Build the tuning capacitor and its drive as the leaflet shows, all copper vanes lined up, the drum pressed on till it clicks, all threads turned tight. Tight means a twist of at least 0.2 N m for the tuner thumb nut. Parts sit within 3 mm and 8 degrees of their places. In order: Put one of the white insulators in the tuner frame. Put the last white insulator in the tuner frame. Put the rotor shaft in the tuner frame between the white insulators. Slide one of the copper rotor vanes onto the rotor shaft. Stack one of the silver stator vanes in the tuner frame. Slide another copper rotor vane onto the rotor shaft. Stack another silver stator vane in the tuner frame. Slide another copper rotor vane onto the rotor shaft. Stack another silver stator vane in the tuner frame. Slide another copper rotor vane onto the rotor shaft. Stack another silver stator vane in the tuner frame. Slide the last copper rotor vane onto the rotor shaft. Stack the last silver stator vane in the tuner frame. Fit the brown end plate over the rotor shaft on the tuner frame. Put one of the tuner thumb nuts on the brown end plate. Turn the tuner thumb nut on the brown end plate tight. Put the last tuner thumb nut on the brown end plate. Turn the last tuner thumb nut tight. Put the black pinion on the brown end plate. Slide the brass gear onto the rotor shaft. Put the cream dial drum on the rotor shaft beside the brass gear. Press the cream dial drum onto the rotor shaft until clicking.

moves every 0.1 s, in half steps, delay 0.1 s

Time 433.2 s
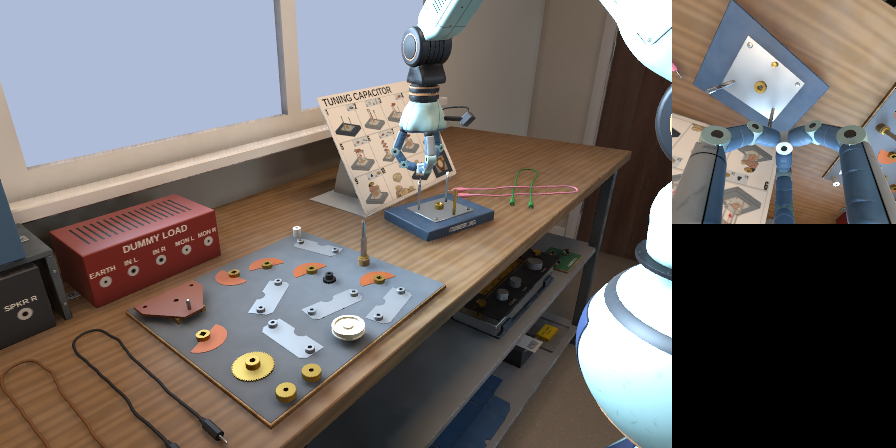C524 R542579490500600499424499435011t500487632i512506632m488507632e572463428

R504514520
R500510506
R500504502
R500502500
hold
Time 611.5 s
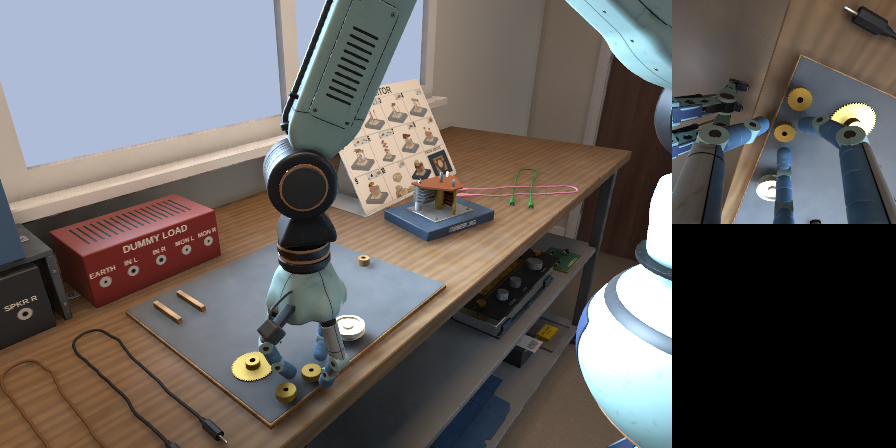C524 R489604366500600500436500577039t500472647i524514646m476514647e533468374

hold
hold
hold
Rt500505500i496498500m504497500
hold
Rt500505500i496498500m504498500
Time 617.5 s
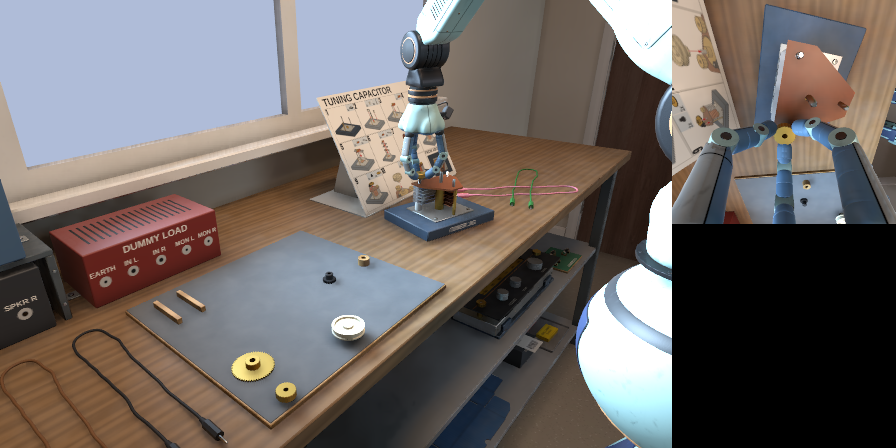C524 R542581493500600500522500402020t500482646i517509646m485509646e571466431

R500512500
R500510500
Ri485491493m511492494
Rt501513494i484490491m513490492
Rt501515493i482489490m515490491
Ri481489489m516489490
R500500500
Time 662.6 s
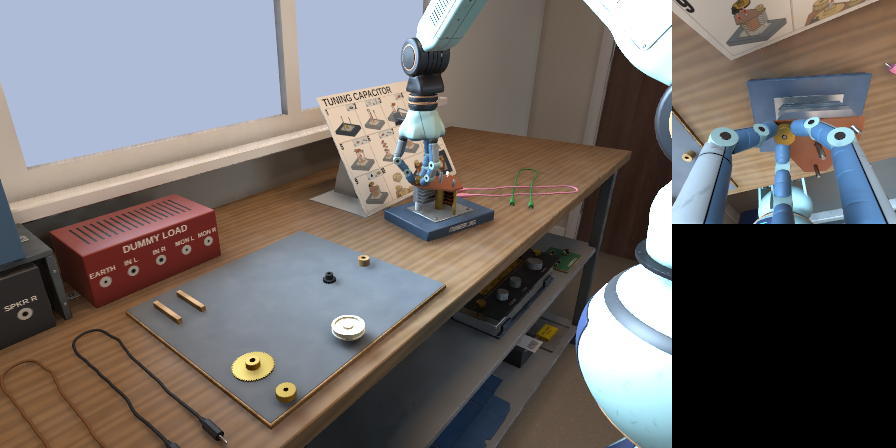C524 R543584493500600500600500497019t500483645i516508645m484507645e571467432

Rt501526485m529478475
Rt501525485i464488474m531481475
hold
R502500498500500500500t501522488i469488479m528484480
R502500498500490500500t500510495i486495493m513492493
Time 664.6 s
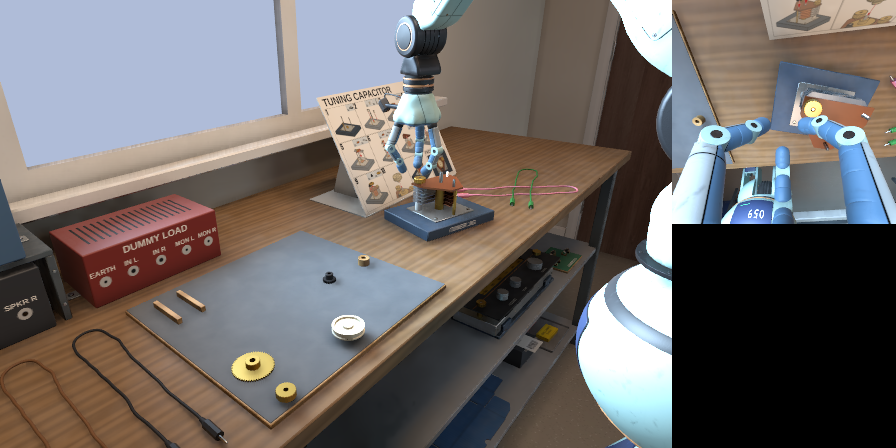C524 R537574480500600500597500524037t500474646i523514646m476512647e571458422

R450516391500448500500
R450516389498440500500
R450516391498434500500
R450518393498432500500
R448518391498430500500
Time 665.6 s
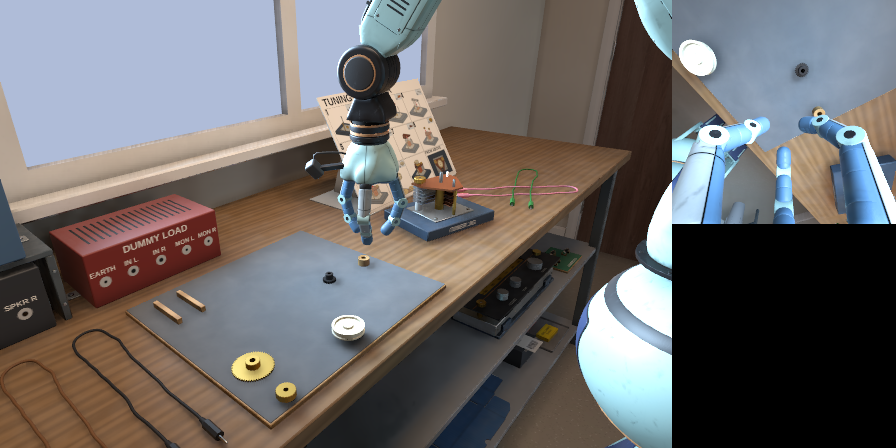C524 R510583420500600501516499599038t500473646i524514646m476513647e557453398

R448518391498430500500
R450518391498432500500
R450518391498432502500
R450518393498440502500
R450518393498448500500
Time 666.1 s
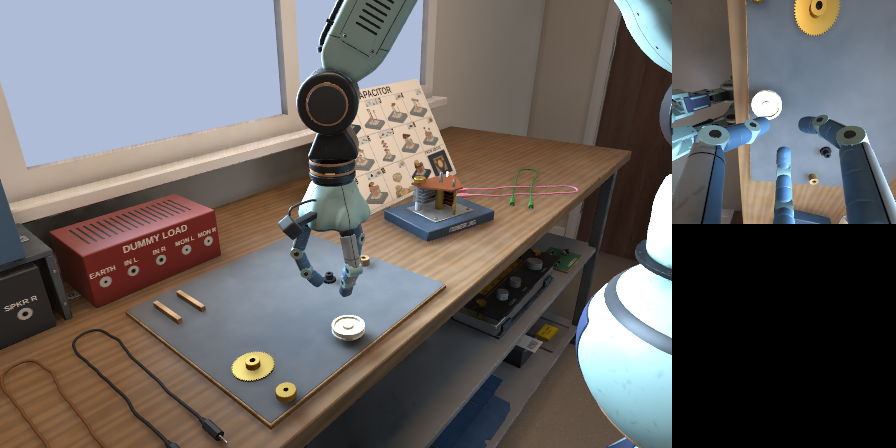C524 R496588390500600501453499588038t500473646i524514646m476513647e547456385

R452518397498460500500
R452520399498470500500
R460526413498480500500
R471530435498490502500
R483528462
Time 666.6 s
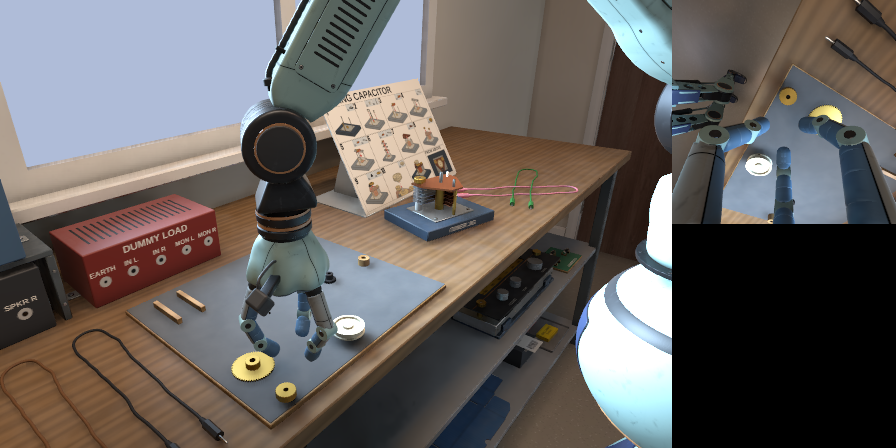C524 R484594363501600501425500566038t500473646i524514646m476513647e536464372

R494520484
R498512496498500500500
hold
hold
hold
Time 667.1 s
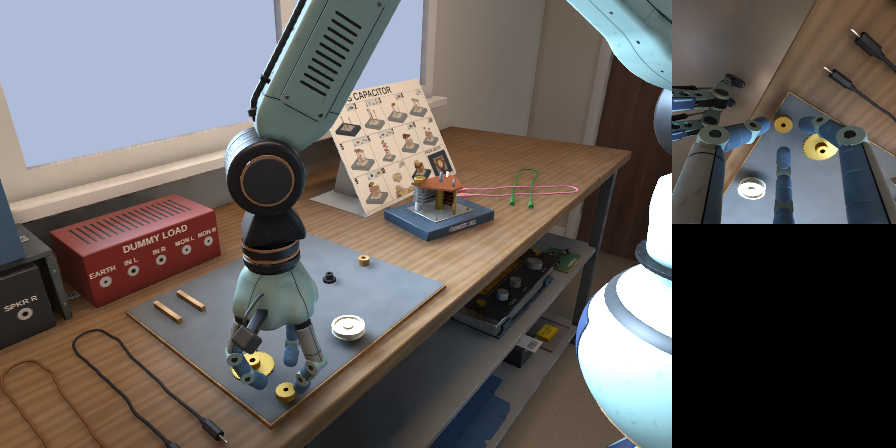C524 R481598357500600500424500565038t500473646i524514646m476513647e533468369

hold
hold
hold
R500506500
R500514500
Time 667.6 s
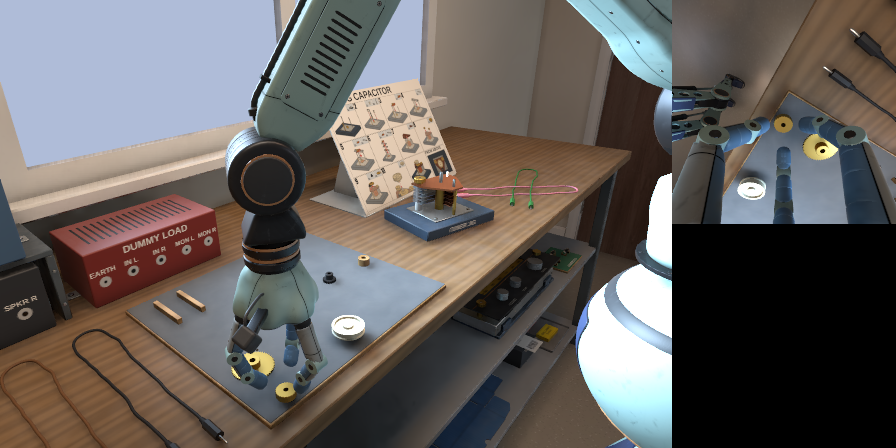C524 R481598357500600500424500565038t500473646i524514646m476513647e533468369

R500522502
R500524502
R502520500
R502512500
R500506500
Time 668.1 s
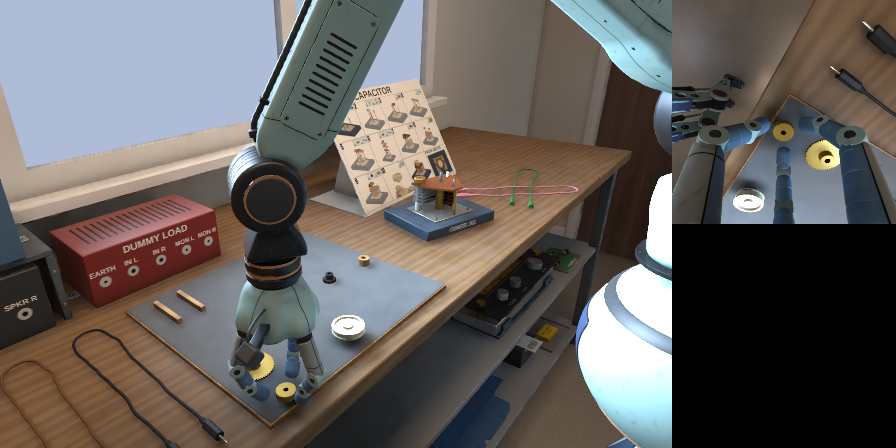C524 R481603358500600500424500565038t500473646i524514646m476513647e530471369

hold
hold
hold
Rt500505500i496497500m505498500
hold
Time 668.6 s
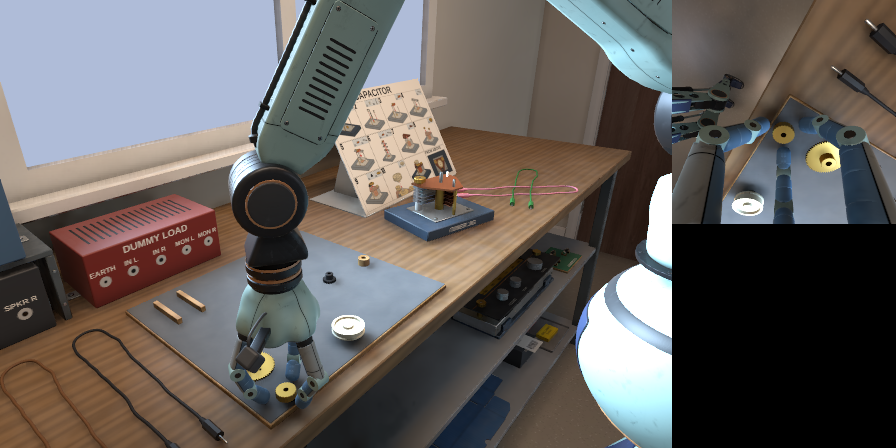C524 R481604358500600500424500565038t500473646i524514646m476513647e530472369

Rt500505500m505497500
Rt500505500i496498500m505497500
Rt500505500i496498500m505497500
Rt500505500i496498500m505497500
Rt500501500i499500500m505497500
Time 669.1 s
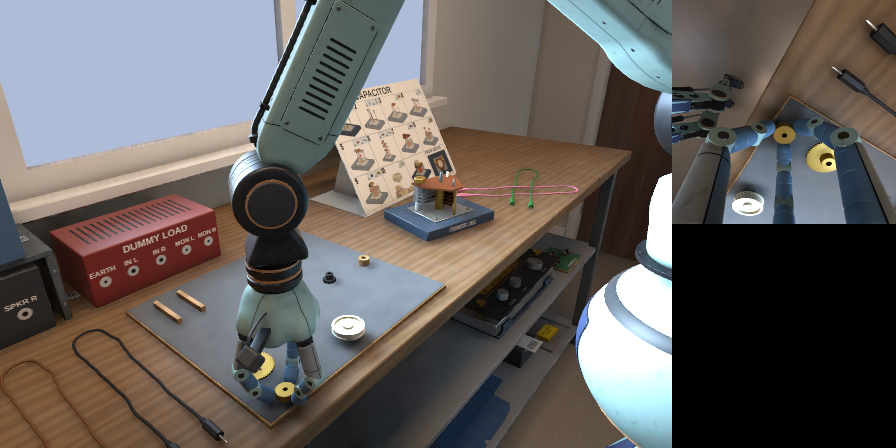C524 R481604358500600500424500565024t500480647i519511647m483510647e530472369

Rt500505498i494496497m507496496
Rt500510495i487492493m514492492
Rt500512494i485491492m514492491
Rt500511495i486492493m512493493
hold
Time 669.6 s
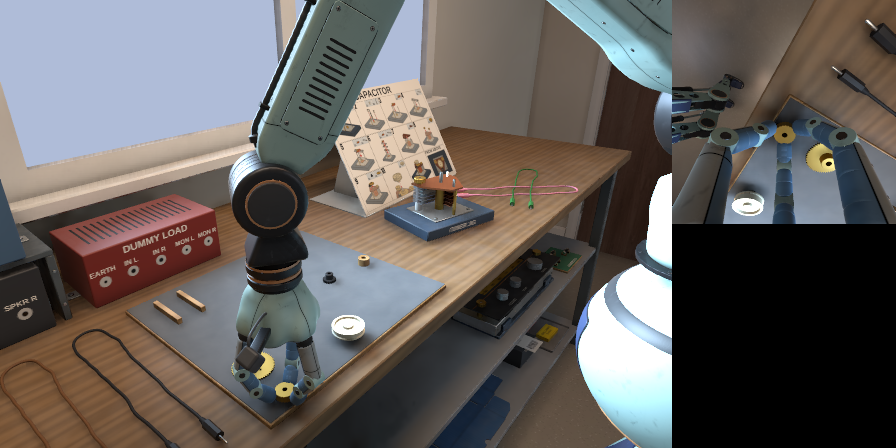C524 R481604358500600500424500565020t500482646i518510646m486508646e530472369

hold
R500488500
R502474504500498500500
R512462522
R525458543500496500500
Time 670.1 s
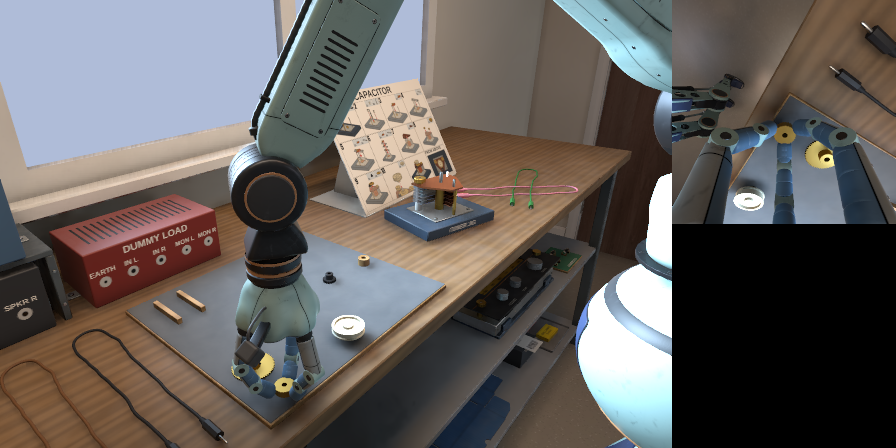C524 R481602358500600500423500564020t500482646i518510646m486508646e531470369

R539462571500490500500
R550470595500480500500
R558476607500468500500t500511495i485492493m513492493
R558478609500460498500t500512494i483491491m514490491
R558478607502450498500t500514493i482489490m516489490
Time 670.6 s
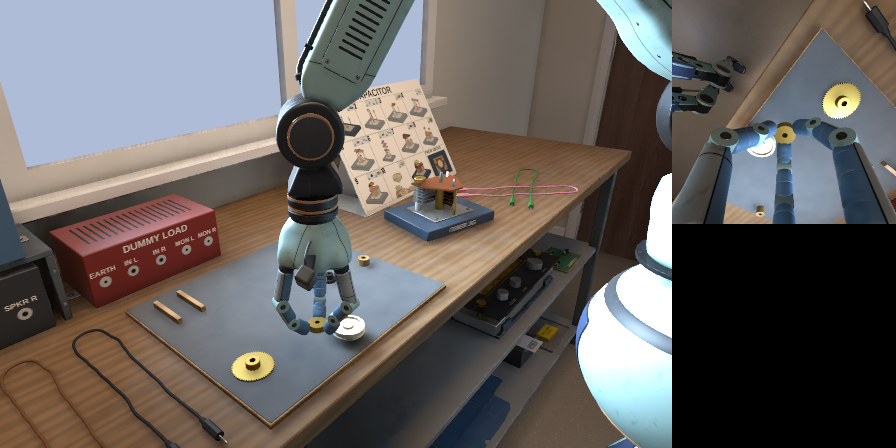C524 R493593379499600500414499552020t500482646i517510646m486508646e542459381

R560478611502440500500i481489489m517489489
R558478609502436500500
R560478611502434498500
R560478611502432498500
R558478609502434498500
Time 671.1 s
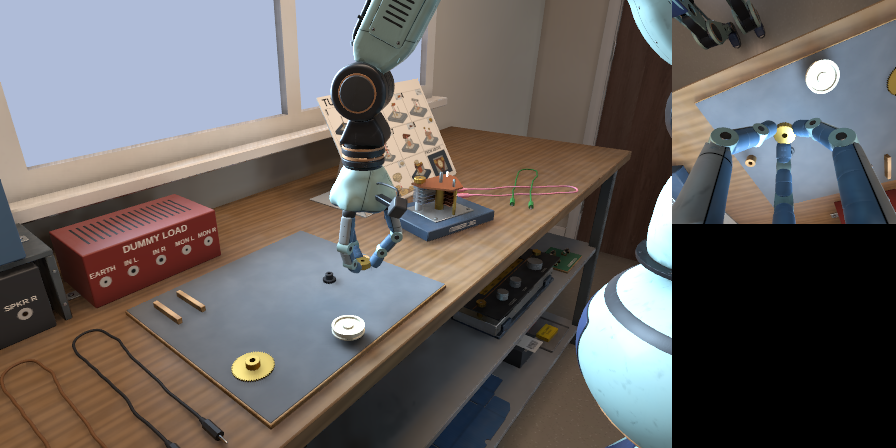C524 R509586409499600500400499499020t500482646i517510646m486508646e555453394

R560478611502432498500
R560478611502432498500t500515493i482488490m517490490
R558480611502434498500
R558480611502434498500
R560478613502432500500
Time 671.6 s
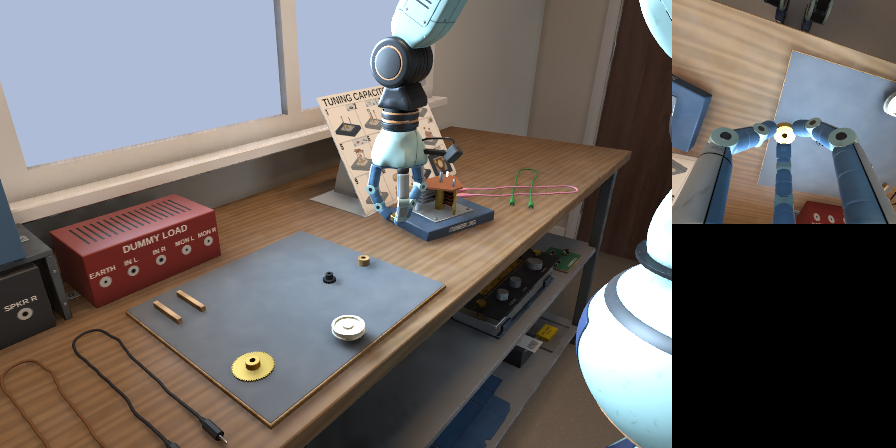C524 R525580439499600499420499440020t500482646i517510646m486508646e566450404

R560478611502432500500
R560480611502434498500
R558484609502436498500
R558486611502442498500
R558490611502450498500
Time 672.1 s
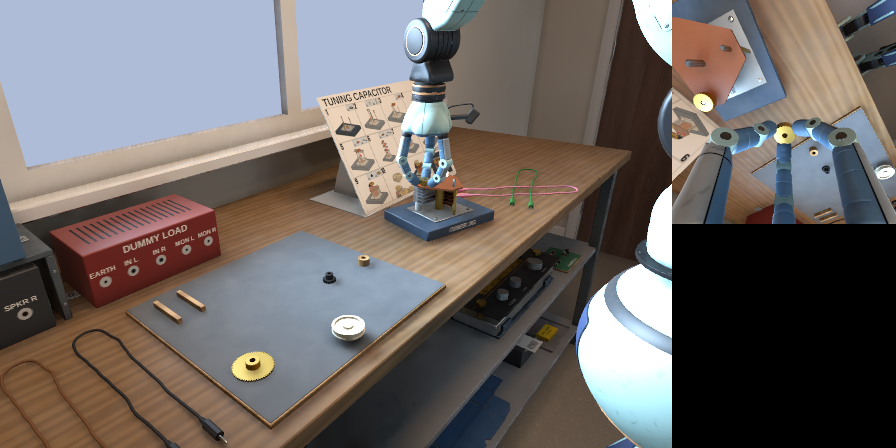C524 R542575469499600500472499404020t500482646i517510646m486508646e574453415

R558496609500460500500
R560502609500470500500
R552510593502482498500
R537518569502490498500
R521522540
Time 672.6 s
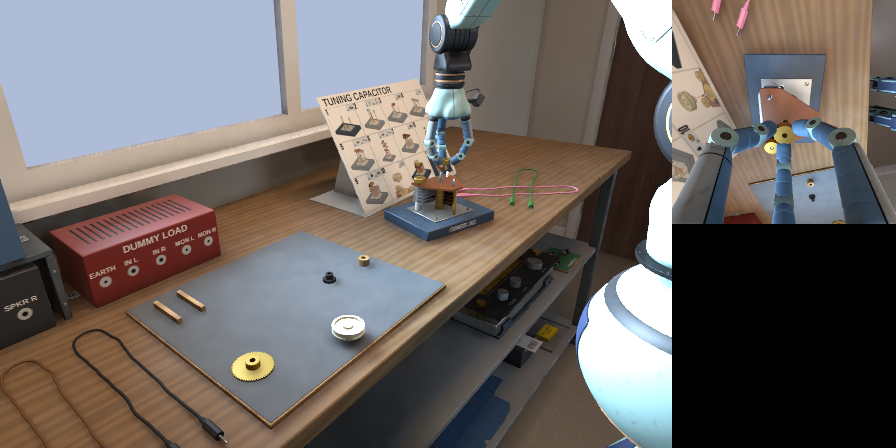C524 R558574498500600499505499400020t500482646i517510646m486508646e579462431

R508522518502500500500
R502514506
hold
R500500500502500500500
R500500500
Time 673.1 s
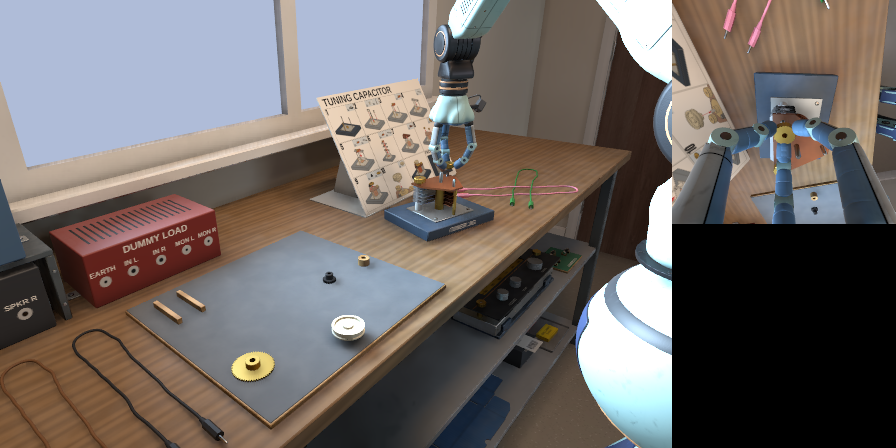C524 R560578504500600500507500400020t500482646i517510646m486508646e580467436

hold
hold
Ri482487489m517490490
hold
hold
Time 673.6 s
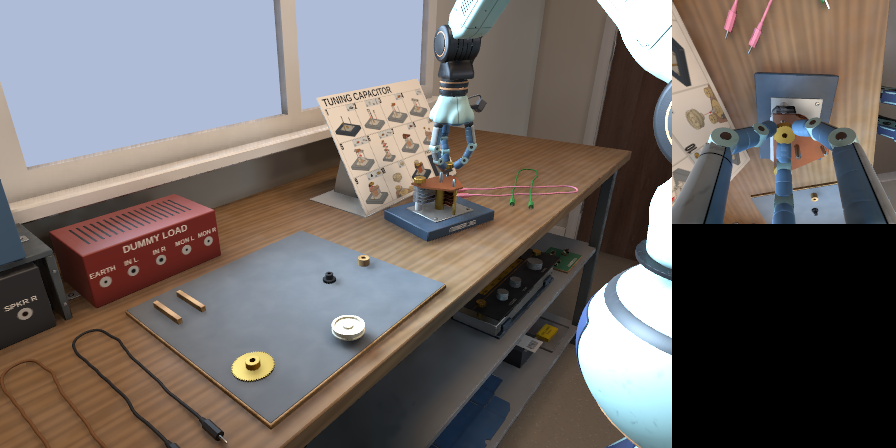C524 R560578504500600500507500400020t500482646i517509646m486508646e580467436

hold
hold
R498502500
R498502502
R498502502
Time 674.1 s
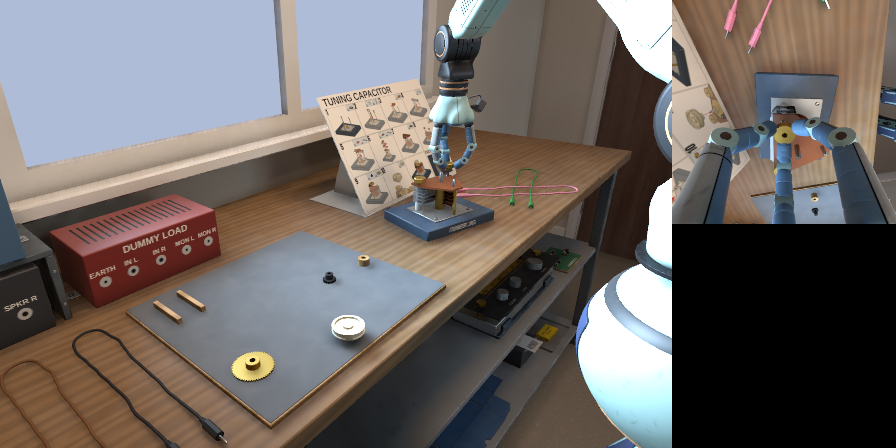C524 R560578504500600500507500400020t500482646i517509646m486508646e579467436

R500504502
R500506500
R500506500
R500508500
R500510500
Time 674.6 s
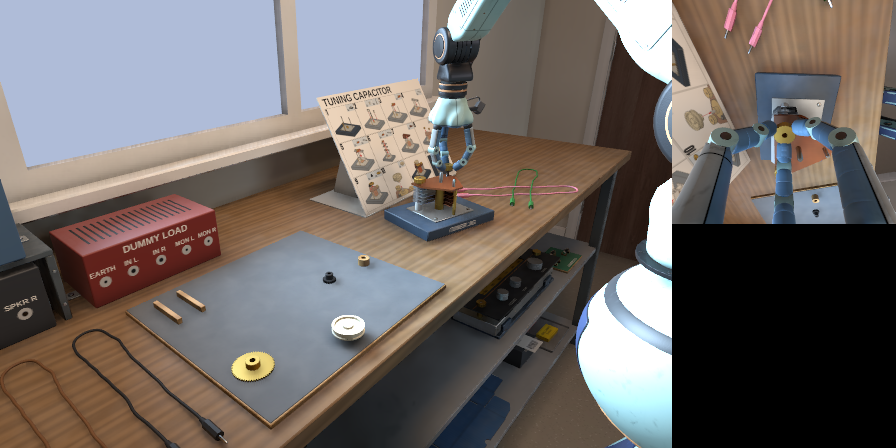C524 R560580504500600500507500400020t500482646i517509646m486508646e579468436

R500512500
R500512500
R500508500
Rt501515492i482489489m515489490
hold
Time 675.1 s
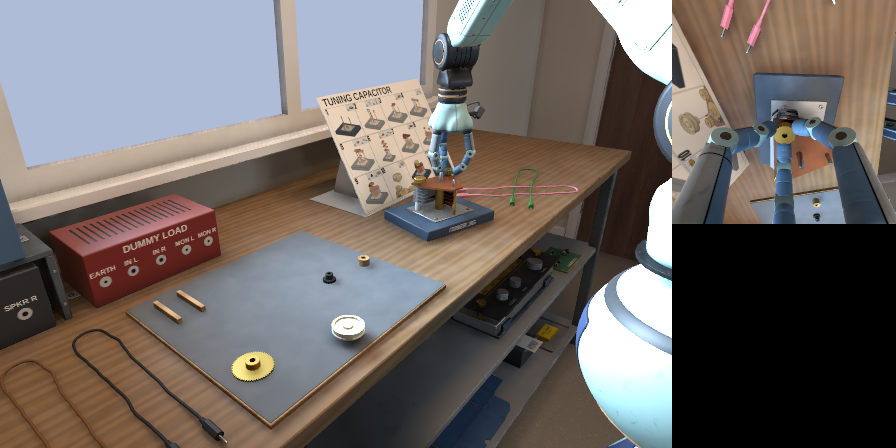C524 R560582504500600500507500400020t500482646i517509646m486508646e579469437

hold
R500502500500532500500t501517492i479487488m518488489
R500502500500566500500t501518491i477486486m520487488
R500502500500590500500t501519490i477486485m520487487
R500502500500608500500t501519490
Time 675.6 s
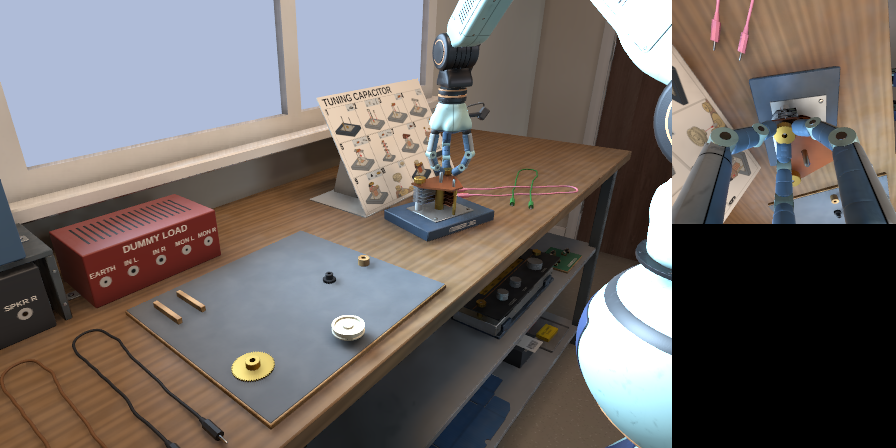C524 R560582504500600501483501402019t500482646i517509646m486508646e579469437

R500502498500618500500t501519490
R500502498500616500500t501519490
R500502498498616502500
R500502498498616502500
R500502498500618500500
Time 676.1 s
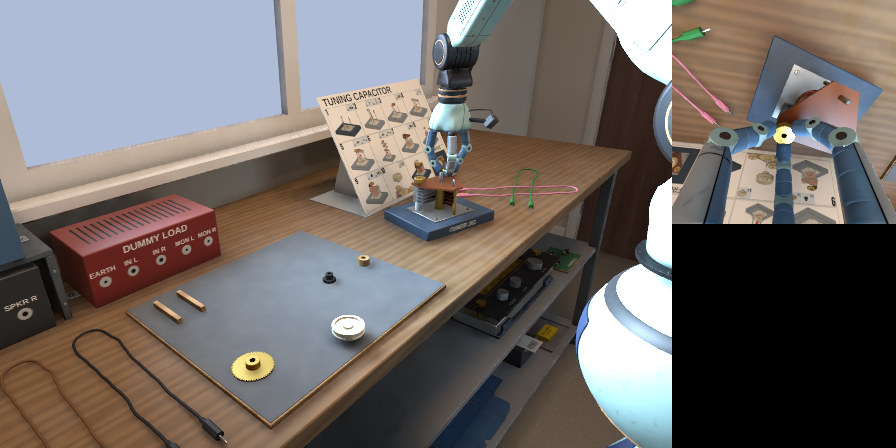C524 R560582505500600500405500468019t500482646i517509645m486507646e579469437

R498502496500620500500
R498502496500618500500
R498502496500616500500
R498502496500618500500
R496502498500618502500
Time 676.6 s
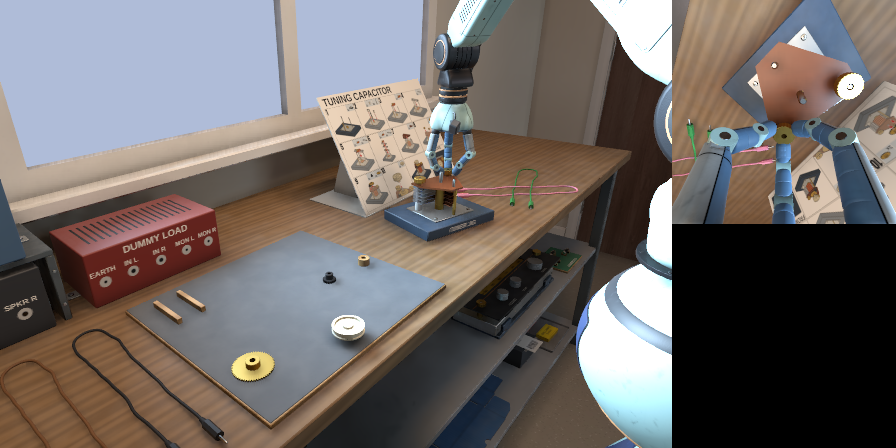C524 R561582505500600501429500571019t500482646i516509645m485507646e579469437

R496502498500616502500
R496502498500620502500t501519490i479485487m522488486
R496502498500620500500
R496502498500616500500
R496502498500620500500
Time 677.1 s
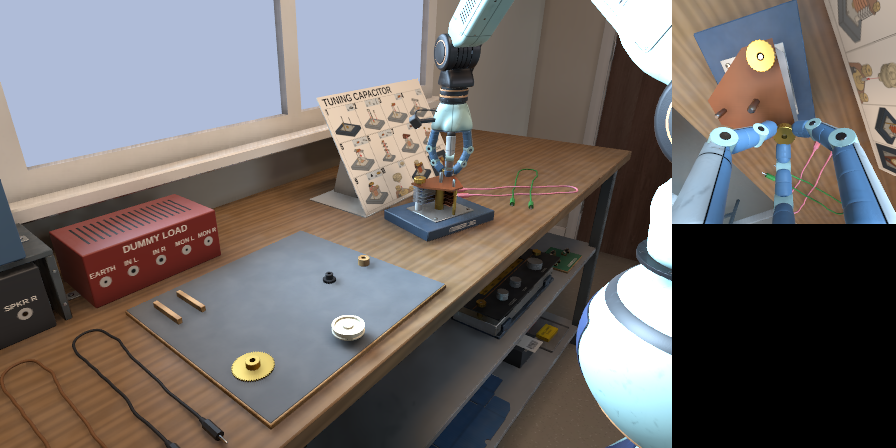C524 R561582504500600500532500595019t500482646i516510646m485508646e579469437

R496502500500620502500
R496502500500616502500
R496502500500620500500
R496502500500618500500
R496502500502614500500
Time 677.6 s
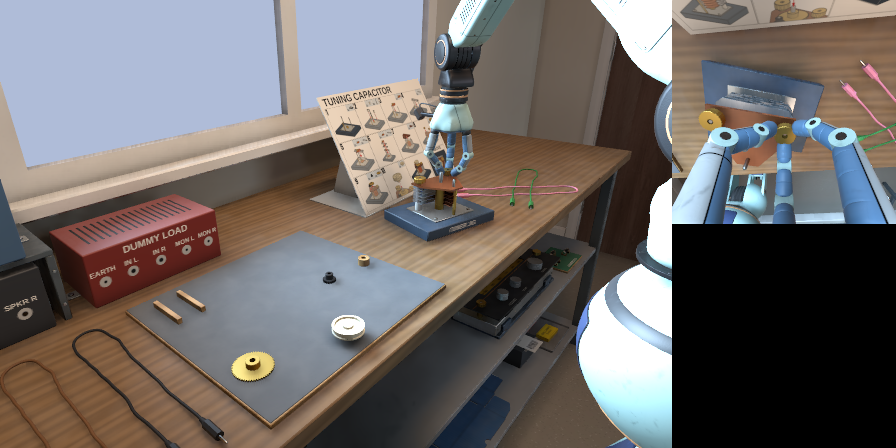C524 R561582504500600500599500512019t500483646i517510646m486508646e579469437

R496502500500600500500
R498502502500576500500t501514493i483488490m516489490
R498500502500542500500t500505498i493496497m505496497
R498500500500514500500t500499500i500501500m499500500
Rt500497500i502502500m497501500
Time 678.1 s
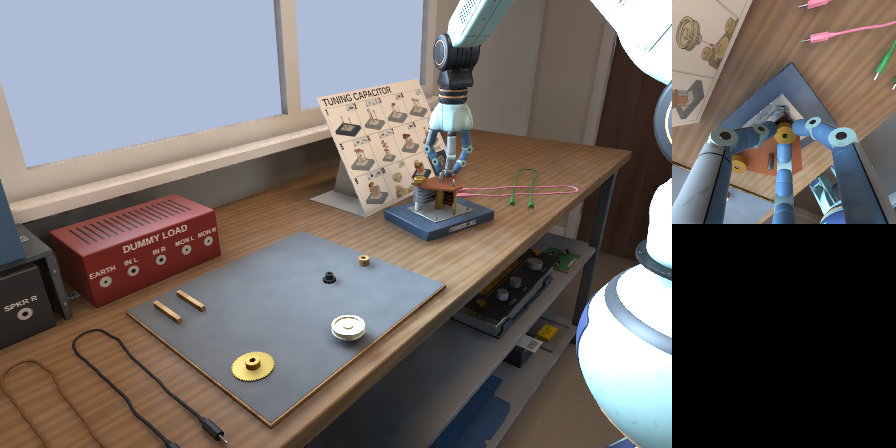C524 R560582504500600500578500438020t500482646i518510646m486509646e579469437

Rt500496500i503502500m496502500
Rm497501500
hold
Rt500499500m497501500
R500498500t500498500
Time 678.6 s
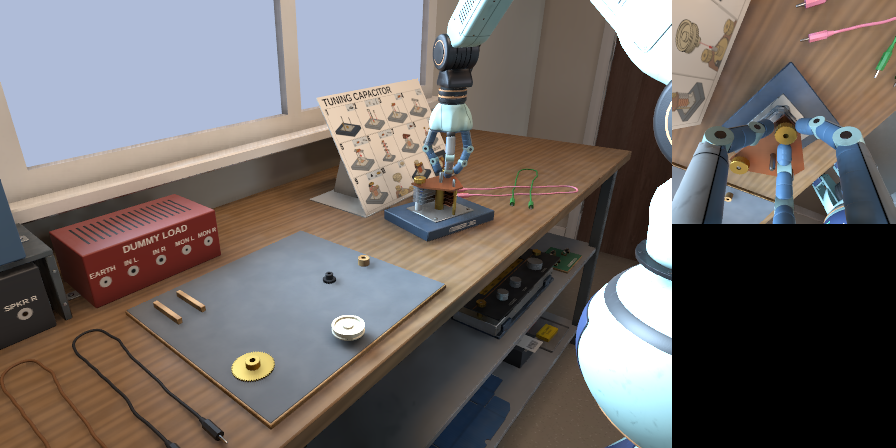C524 R560583504500600500578500437029t500478646i521512646m482511646e579469437

R500492502m497501500
R500488502500496500500t500498501
R500492500500470500500
R500498500500438500500
R500500500500408500500
